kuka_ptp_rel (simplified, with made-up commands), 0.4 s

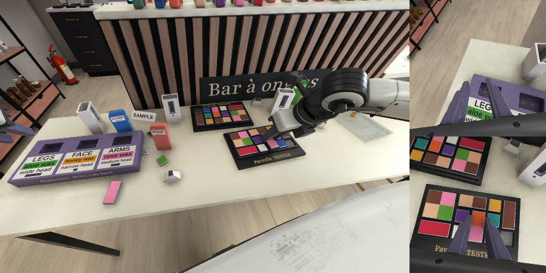R joints 82 91 -84 138 -111 75 57, 389 -358 42, 40 -5 -91, -11 -99 0, 28. L joints 103 64 -100 107 -116 69 60, 591 352 117, 60 12 -79, 20 -98 0, 35. Torso joints 262. Base. Camera 144 -28 429, 62 -24 -75, -35 -94 0

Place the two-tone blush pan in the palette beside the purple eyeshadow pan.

R: PTP_REL {A1 -0.40, A2 -0.20, A3 -0.30, A4 0.01, A5 -0.76, A6 -0.15, A7 0.85}
R: GRIP(43.0)
